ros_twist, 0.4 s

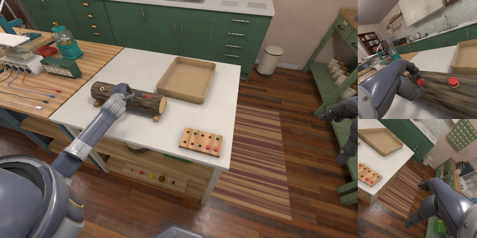R 402 -258 364, 0 0 -100, 100 0 0, 96, tips 15 -12 123, 21 106 124, 4 106 125, -13 107 122, -28 104 102. L 634 425 120, 55 1 -84, -66 -61 -44, 33, tips 15 -23 124, 24 -71 125, 7 -71 125, -10 -41 59, -22 -41 54. Camera 107 21 670, 62 18 -76, 27 -96 0

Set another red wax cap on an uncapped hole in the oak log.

right_twist: {linear: {x: 0.000, y: 0.000, z: 0.000}, angular: {x: 0.00, y: 0.00, z: 0.00}}
right_gripper: {position: 0.096}
right_thumb: {thumb_x: 0.000, thumb_y: 0.000, thumb_z: 0.000}
right_index: {index_x: 0.000, index_y: 0.000, index_z: 0.000}
right_middle: {middle_x: 0.000, middle_y: 0.000, middle_z: 0.000}
right_ring: {ring_x: 0.000, ring_y: 0.000, ring_z: 0.000}
right_little: {little_x: 0.000, little_y: 0.000, little_z: 0.000}
left_twist: {linear: {x: -0.003, y: -0.002, z: 0.004}, angular: {x: 0.00, y: 0.00, z: 0.00}}
left_gripper: {position: 0.036}
left_thumb: {thumb_x: 0.000, thumb_y: 0.000, thumb_z: 0.000}
left_index: {index_x: -0.002, index_y: 0.002, index_z: 0.000}
left_middle: {middle_x: 0.000, middle_y: 0.000, middle_z: 0.000}
left_ring: {ring_x: 0.000, ring_y: 0.001, ring_z: 0.008}
left_little: {little_x: -0.001, little_y: 0.001, little_z: 0.007}
